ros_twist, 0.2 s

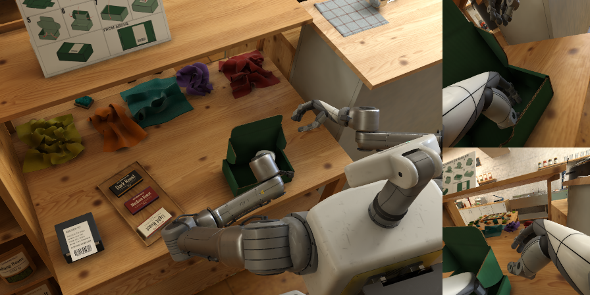R 610 -121 177, 6 74 -67, 99 5 14, 30, tips 15 28 134, 25 74 135, 7 74 135, -12 74 131. L 527 4 22, -4 -8 -100, -93 38 1, 23, tips 15 -32 135, 25 -69 136, 7 -74 137, -11 -69 131. Base. Camera -277 500 1433, 55 -21 -81, -29 -95 5

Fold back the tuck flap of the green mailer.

right_twist: {linear: {x: -0.003, y: 0.044, z: 0.144}, angular: {x: -0.40, y: -0.38, z: -0.16}}
right_gripper: {position: 0.030}
right_thumb: {thumb_x: 0.000, thumb_y: 0.000, thumb_z: 0.000}
right_index: {index_x: 0.000, index_y: 0.000, index_z: 0.000}
right_middle: {middle_x: 0.000, middle_y: 0.000, middle_z: 0.000}
right_ring: {ring_x: 0.000, ring_y: 0.000, ring_z: 0.000}
left_twist: {linear: {x: 0.000, y: 0.000, z: 0.000}, angular: {x: 0.00, y: 0.00, z: 0.00}}
left_gripper: {position: 0.020}
left_thumb: {thumb_x: 0.000, thumb_y: 0.000, thumb_z: 0.000}
left_index: {index_x: 0.000, index_y: 0.000, index_z: 0.000}
left_middle: {middle_x: 0.004, middle_y: 0.015, middle_z: -0.005}
left_ring: {ring_x: 0.000, ring_y: 0.000, ring_z: 0.000}
cmd_vel: {linear: {x: 0.000, y: 0.000}, angular: {z: 0.00}}
